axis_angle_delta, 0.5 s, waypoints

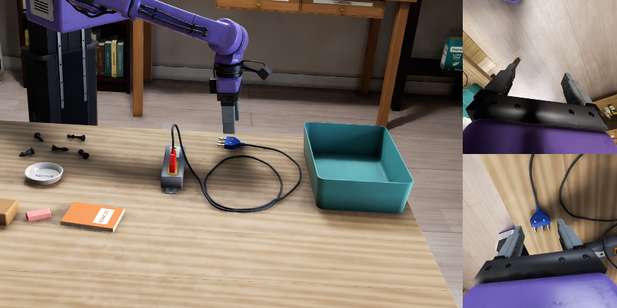R 669 -75 63, 9 6 -99, 57 -82 0, 68. L 511 416 301, 0 0 -100, 0 100 0, 94. Camera 1604 -1210 736, -56 69 -46, 75 66 7

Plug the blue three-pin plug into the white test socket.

right position: 0.0 0.0 -4.7; rotation: -0.50 0.76 -0.42 1.4; gripper: 5.4
left position: 0.0 0.0 0.0
